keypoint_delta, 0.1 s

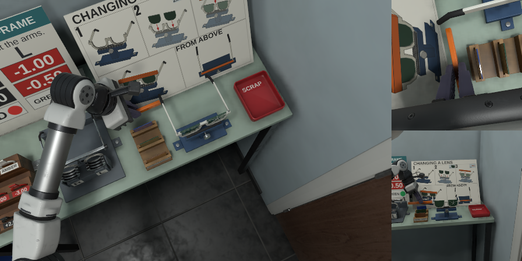R -151 819 323, 37 91 18, 43 0 -90, 8. Camera 880, 1 95 31, 100 -1 0

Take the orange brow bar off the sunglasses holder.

R510529505504499492497499507
